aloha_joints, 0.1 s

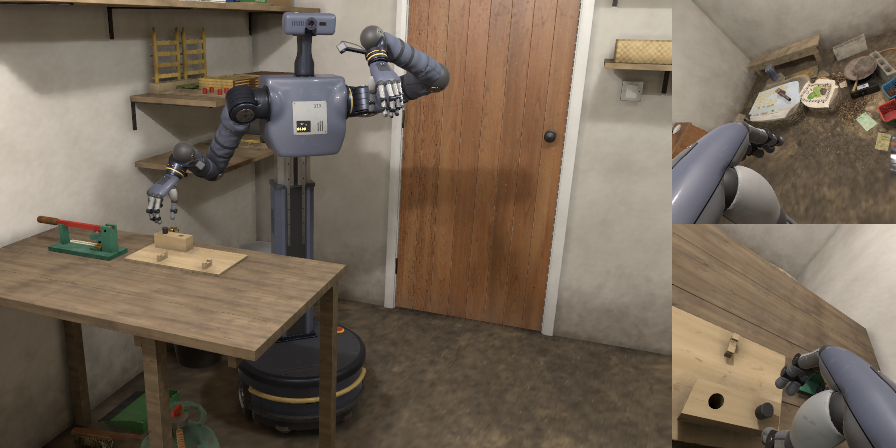R joints -38 12 54 139 22 -82 29, 211 -516 908, 1 0 -100, 56 -83 1, 42, tips 15 18 125, 23 75 125, 6 76 125, -10 40 66, -22 39 60. L joints 109 26 -74 93 74 -98 64, 560 69 1280, 0 0 -100, -100 0 0, 96, tips 15 12 123, 21 -106 124, 4 -106 125, -13 -107 122, -28 -104 102. Torso joints 745. Base. Camera 2286 -678 1522, -90 32 -30, 33 94 2
[1.909, 0.450, -1.297, 1.618, 1.299, -1.715, 1.111, 1.00, 0.015, 0.012, 0.123, 0.021, -0.106, 0.124, 0.004, -0.106, 0.125, -0.013, -0.107, 0.122, -0.028, -0.104, 0.102, -0.669, 0.206, 0.938, 2.420, 0.388, -1.436, 0.506, 0.44, 0.015, 0.018, 0.125, 0.023, 0.075, 0.125, 0.006, 0.076, 0.125, -0.010, 0.040, 0.066, -0.022, 0.039, 0.060, 0.745, 0.000, 0.000, 0.000]

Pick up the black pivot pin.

[1.907, 0.451, -1.298, 1.620, 1.298, -1.714, 1.112, 1.00, 0.015, 0.012, 0.123, 0.021, -0.106, 0.124, 0.004, -0.106, 0.125, -0.013, -0.107, 0.122, -0.028, -0.104, 0.102, -0.667, 0.207, 0.939, 2.417, 0.391, -1.435, 0.503, 0.43, 0.015, 0.020, 0.125, 0.023, 0.075, 0.125, 0.006, 0.076, 0.125, -0.010, 0.040, 0.066, -0.021, 0.039, 0.060, 0.745, 0.000, 0.000, 0.000]
